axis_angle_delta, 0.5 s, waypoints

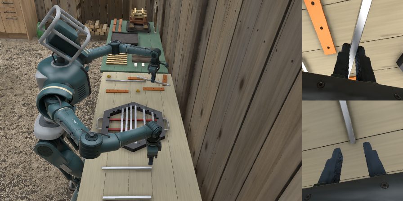R 496 -324 75, -1 0 -100, -1 100 0, 36. L 544 349 132, 0 0 -100, -39 -92 0, 12. Base. Camera 391 -1133 1037, 8 80 -59, 100 -5 7

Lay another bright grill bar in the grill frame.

right position: 0.0 0.0 0.0
left position: -1.9 -17.1 0.1; rotation: 0.00 0.00 -1.00 33.4; gripper: 0.0
base: 0.0 0.0 0.0
